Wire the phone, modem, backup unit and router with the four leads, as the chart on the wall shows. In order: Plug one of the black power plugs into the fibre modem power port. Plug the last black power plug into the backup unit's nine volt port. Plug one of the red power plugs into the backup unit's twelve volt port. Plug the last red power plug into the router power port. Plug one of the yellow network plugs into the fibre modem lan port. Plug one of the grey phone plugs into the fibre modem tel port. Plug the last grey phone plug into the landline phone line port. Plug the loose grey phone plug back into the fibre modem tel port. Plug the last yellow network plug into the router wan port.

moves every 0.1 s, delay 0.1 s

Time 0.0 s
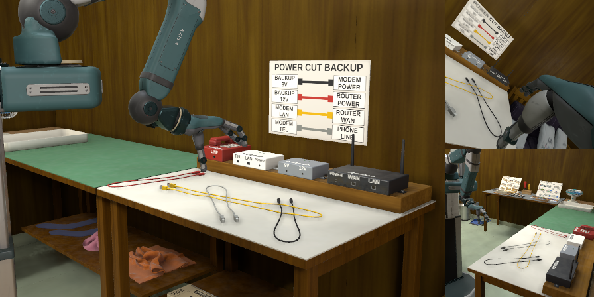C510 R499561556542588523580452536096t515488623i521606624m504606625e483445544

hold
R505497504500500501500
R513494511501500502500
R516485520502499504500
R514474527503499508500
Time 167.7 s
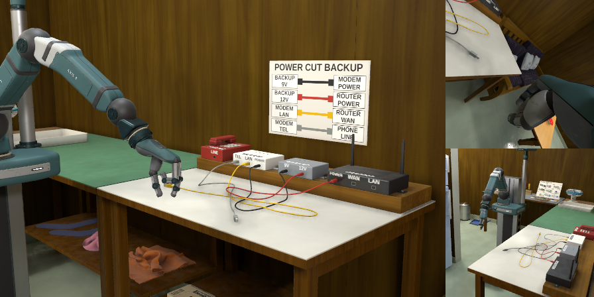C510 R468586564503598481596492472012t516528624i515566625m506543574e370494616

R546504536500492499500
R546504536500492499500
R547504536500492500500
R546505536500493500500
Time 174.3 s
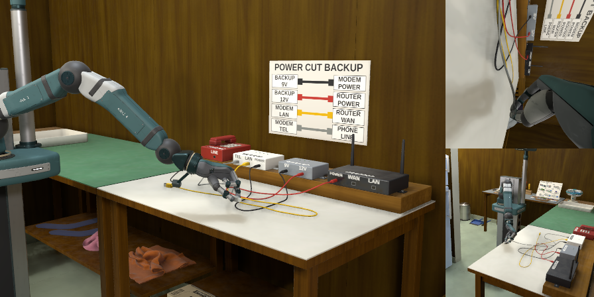C510 R508599599549562438585483550000t515535624i518556625m507545564e390515629

R500499500
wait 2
R491500491495499502500
R482500481490498505500
R472500472484497508500
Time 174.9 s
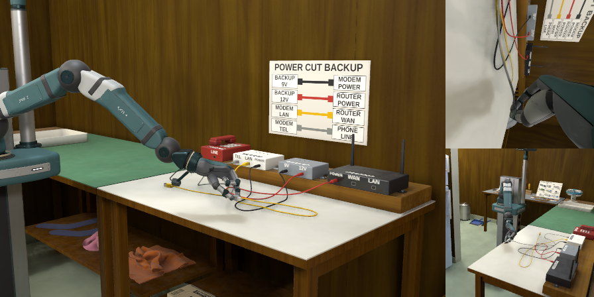C510 R506598596548560436585487551000t515535624i518556625m507545564e388513628

R466500466481496510500
R461500460478495511500
R459500455477495512500
R457500453477495514500
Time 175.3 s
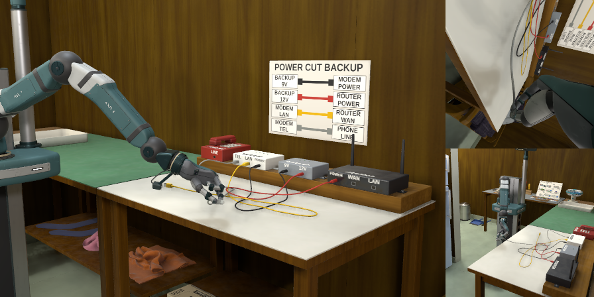C510 R491598582545546424581514557000t515535624i518556625m507545564e383506623

R456500453478494515500
R456500453479494515500
R456500453479494515500
R455500452480494516500
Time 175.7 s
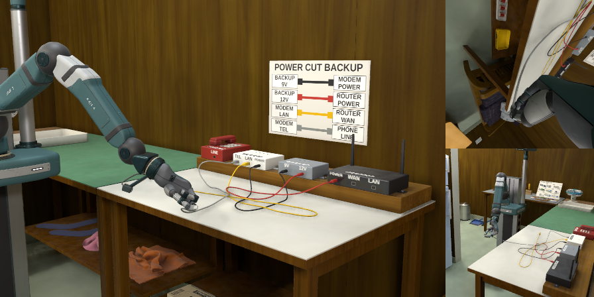C510 R474597563544530416570547554000t515535624i518556625m507545564e376501616

R455499452481494517500t503514495i501487495m500500499
R455500452482494517500
R455499451483494518500
R454499451484493518500
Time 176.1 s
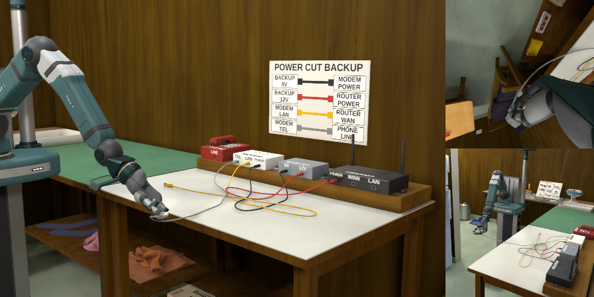C510 R456597544547517413551575542000t516536624i517556625m507545563e369497609

R454499451484493518500t500514495i502485494
R454499452485493519500
R455498452487493519500
R460499456489494517500
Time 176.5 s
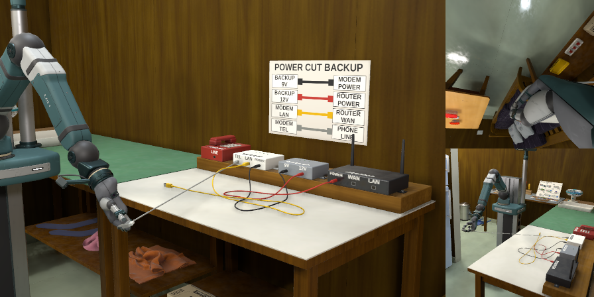C510 R438596526552512416524593528000t516537623i516557625m507545563e361496602

R467499465491494514500
R476499475494496510500
R482499482496498507500
R490500489498499504500
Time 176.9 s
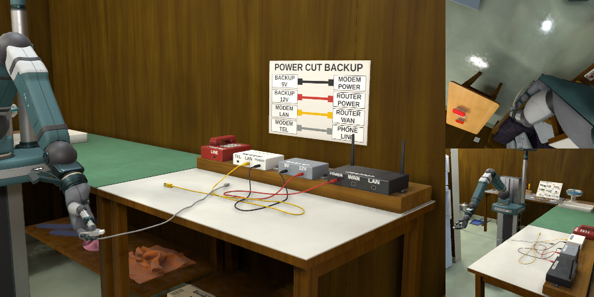C510 R426595513557512419505598518000t516537623i516557625m507545563e357496597

hold
hold
hold
hold
